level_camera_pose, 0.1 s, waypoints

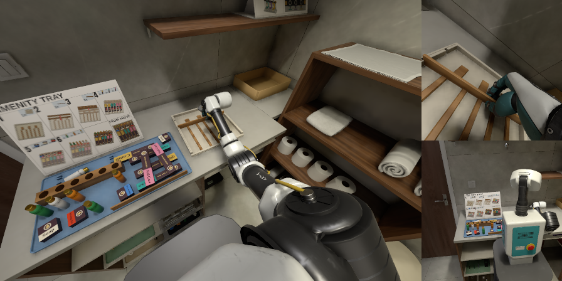R -17 547 657, -8 99 8, -48 -11 87, 2, tips 15 36 124, 23 53 125, 7 53 124, -10 43 56, -22 38 54. Base. Head -32 47. Camera 579, 2 76 65, 100 -2 0
R496637414492599508452489587002t500500500i500500500m500500500r500500500l500500500 B500500500 E500500

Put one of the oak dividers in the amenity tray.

R496637414492599508452489587000t500499499i500501500m500501500l501501500 E501500
